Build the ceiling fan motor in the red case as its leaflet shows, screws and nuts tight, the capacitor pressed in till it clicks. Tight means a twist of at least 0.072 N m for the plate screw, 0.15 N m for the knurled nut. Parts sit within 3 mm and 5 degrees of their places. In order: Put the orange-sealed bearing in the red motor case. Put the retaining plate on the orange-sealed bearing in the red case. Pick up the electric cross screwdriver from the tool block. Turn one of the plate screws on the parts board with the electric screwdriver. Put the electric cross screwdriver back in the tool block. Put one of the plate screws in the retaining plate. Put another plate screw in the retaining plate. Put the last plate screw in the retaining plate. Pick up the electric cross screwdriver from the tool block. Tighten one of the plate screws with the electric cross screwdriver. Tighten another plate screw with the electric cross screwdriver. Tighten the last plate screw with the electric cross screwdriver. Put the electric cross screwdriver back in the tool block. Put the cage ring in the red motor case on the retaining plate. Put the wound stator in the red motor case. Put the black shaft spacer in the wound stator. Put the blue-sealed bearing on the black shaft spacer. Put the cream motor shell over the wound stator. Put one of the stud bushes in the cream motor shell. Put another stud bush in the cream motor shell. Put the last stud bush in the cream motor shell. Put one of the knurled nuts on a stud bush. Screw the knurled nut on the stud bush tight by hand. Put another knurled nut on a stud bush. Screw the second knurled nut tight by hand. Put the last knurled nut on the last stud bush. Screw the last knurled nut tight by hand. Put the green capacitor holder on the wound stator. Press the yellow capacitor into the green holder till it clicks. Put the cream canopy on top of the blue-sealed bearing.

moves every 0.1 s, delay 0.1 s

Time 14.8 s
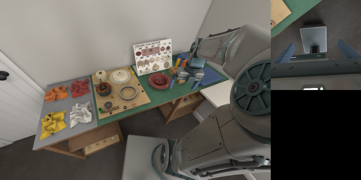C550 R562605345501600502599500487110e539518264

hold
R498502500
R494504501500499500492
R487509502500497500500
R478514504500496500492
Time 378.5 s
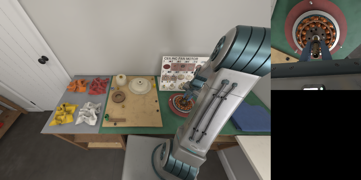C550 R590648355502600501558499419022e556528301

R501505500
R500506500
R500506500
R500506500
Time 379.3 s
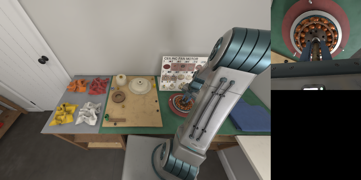C550 R590653355502600500558499419022e557530304

R500506500
R500506500
R500505500
R500505500
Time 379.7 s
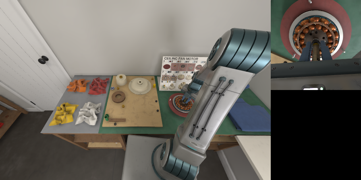C550 R590655355502600500558499419022e558531305

R500504500
R501502500
R501501499
hold
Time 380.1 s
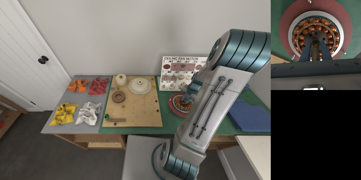C550 R590656355502600500558499419022e559531306

hold
R500500500500500500514
R500500500500500500513
hold
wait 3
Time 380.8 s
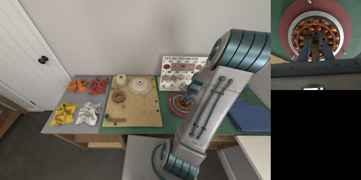C550 R590657355502600501558500419035e559531306

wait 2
R499494499
R499488499
R499477499
R499467499
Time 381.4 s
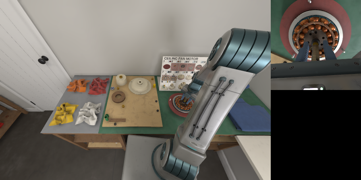C550 R590654355502600501558500419035e558530305

R500459499
R499456499
R490460503
R478468507
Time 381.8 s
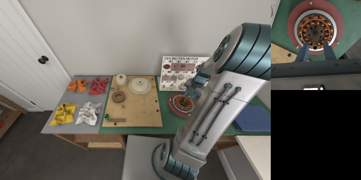C550 R590638355502600501559500419035e553525295

R464484510
R455497511500500500505
R452504512
R452504513
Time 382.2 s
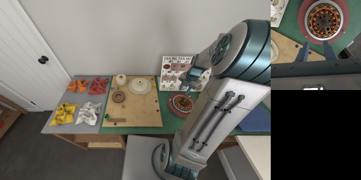C550 R576630358502600501558499419037e547522290

R453505514
R453506514
R453505514
R452505513
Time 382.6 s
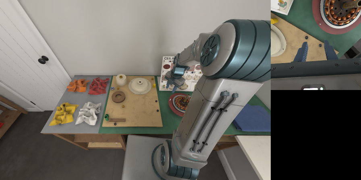C550 R556632364502600501558499419040e542523292

R452505512
R453505512500500500505
R454506513
R453507514e490508517
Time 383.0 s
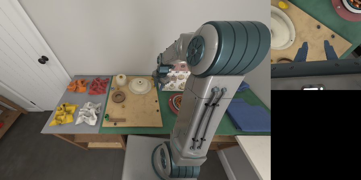C550 R536634370502600501558499419045e537524297

R453507515500500501500
R454506516
R454506517
R455506517
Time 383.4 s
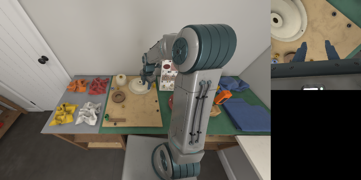C550 R516637376502600500558499419045e532528305

R455507517
R455507517500500500505
R455507516
R456506514
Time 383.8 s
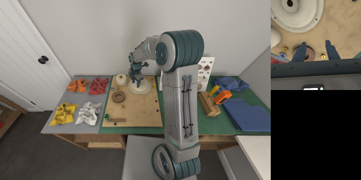C550 R496640383502600500558499419050e523534314

R456506515
R455507517
R454508518
R454509518501500501503
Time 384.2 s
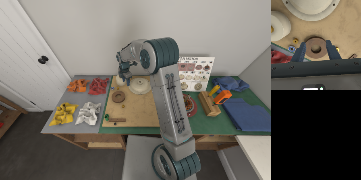C550 R477642390502600500558499419050e513543321

R455509517
R455509518
R454511518500500500496
R457515516
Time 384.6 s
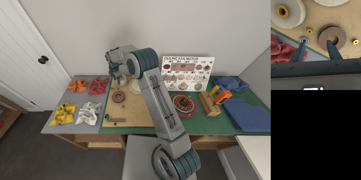C550 R458646398502600500558499419053e502555328

R471528509
R486540502
R497544499
R501539498
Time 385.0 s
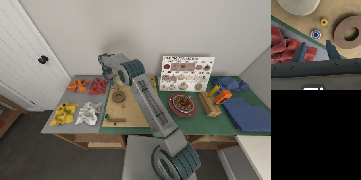C550 R445657402502600500558499419049e493570334

R502526499
R502514500
R501506500
hold
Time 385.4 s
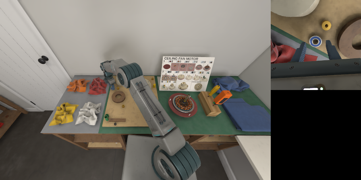C550 R445670401502600500558499419049e491575336

hold
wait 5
R501502501500500500496
R501505501500500500493
R501507501
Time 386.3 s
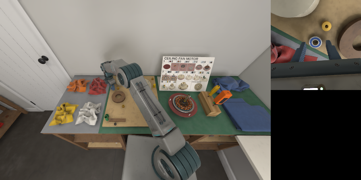C550 R445670402502600500558499419045e491575336

R500506500
R500504500
hold
hold
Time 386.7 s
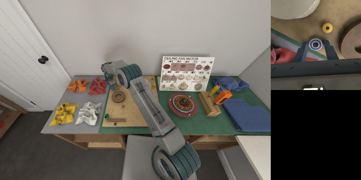C550 R445673402502600500558499419042e491577336

hold
R501500500500500500494
hold
hold
R500500500500500500494
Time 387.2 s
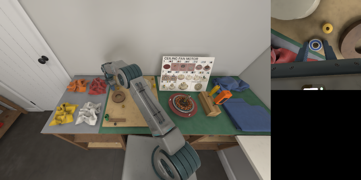C550 R445673402502600500558499419036e491577336

hold
R500500500500500500494
hold
R500500500500500500494
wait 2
R500494500
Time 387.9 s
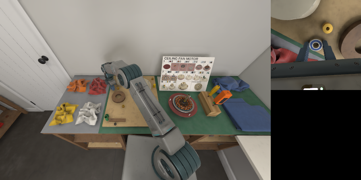C550 R445673402502600500558499419034e491577336

R500487500
R501476500
R503467500
R506459499
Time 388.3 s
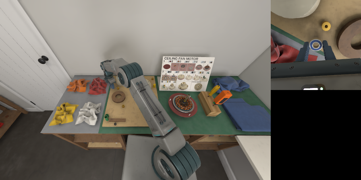C550 R446666402502600500558499419034e492574335

R510457497
R521463493e519468490
R532472489e525464489
R540481486e527464486
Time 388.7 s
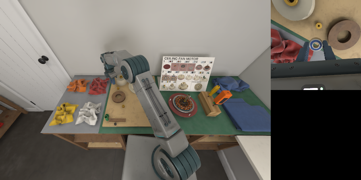C550 R452650400502600501558499419034e497563331

R542486483e527467484
R544489483
R546490483
R547490482
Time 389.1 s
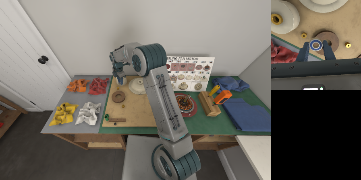C550 R470644393502600501558500419034e508548325

R547490482
R546490482
R547491483
R548491482
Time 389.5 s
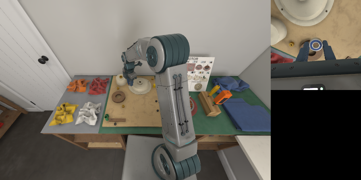C550 R490640385502600501558500419034e519537317

R548491482
R547491484
R545491486
R545491485
